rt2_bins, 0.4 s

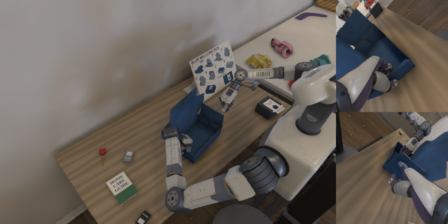R 499 -246 119, 1 -5 -100, -7 100 -5, 1, tips 33 78 95, 29 148 91, 6 40 64, -10 37 58, -22 37 55. L 488 123 37, 2 12 -99, 3 99 12, 3, tips 18 -32 124, 25 -51 125, 4 -49 123, -12 -48 120, -28 -51 109. Base. Camera -38 720 1169, 52 -47 -72, -66 -75 1

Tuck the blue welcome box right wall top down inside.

0 128 130 129 127 129 129 255 128 128 128 122 119 138 128 128 128 128 128 128 128 128 128 129 128 129 128 128 128 255 128 128 128 128 128 128 128 128 128 128 128 128 128 128 128 128 128 128
